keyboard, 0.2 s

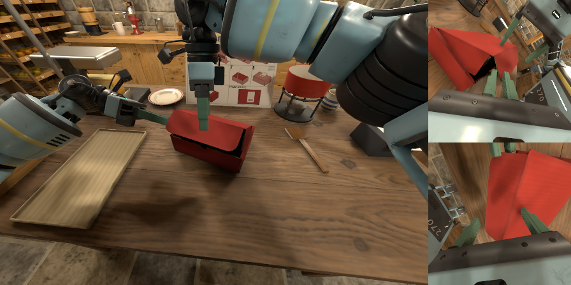R -23 214 294, 0 96 -28, 0 28 96, 90. L -139 242 318, 94 30 -13, 8 -58 -81, 14. Base. Head 0 46. Camera 390, 0 72 69, 100 0 0

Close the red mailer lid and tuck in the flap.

L> a5 f9 w29 i13 e5 j7 x1
